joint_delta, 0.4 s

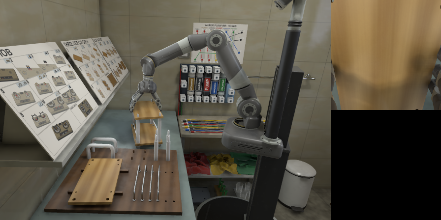R joints -6 25 -3 91 -15 70 -52, 646 58 196, 6 5 -100, 82 57 8, 152, tips 0 -90 175, 30 88 178, 0 88 178, -30 88 177. Torso joints 693. Camera 68 1226 647, 34 -88 -33, -93 -37 3

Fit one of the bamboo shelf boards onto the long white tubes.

R500502500499500500501500t500497500i500502500m500502500r500502500
